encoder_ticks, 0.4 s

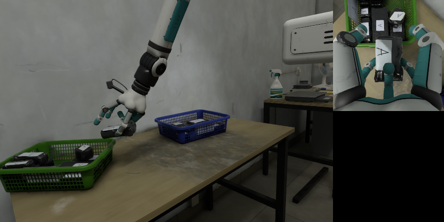R joints -24 54 96 106 11 21, 660 314 162, 41 38 -83, -9 -89 -45, 76, tips 0 -81 146, 76 -25 146, 22 28 148, 13 -17 93, -33 -12 148. Torso joints 813. Camera -12 642 356, 76 -62 -20, -64 -76 -7
1778,2664,3145,3259,2174,2284,76,0,-81,146,76,-25,146,22,28,148,13,-17,93,-33,-12,148,813

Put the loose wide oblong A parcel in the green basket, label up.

1727,2778,2958,2927,2148,2666,61,0,-81,147,76,-25,146,18,24,146,13,-17,94,-28,-9,146,813
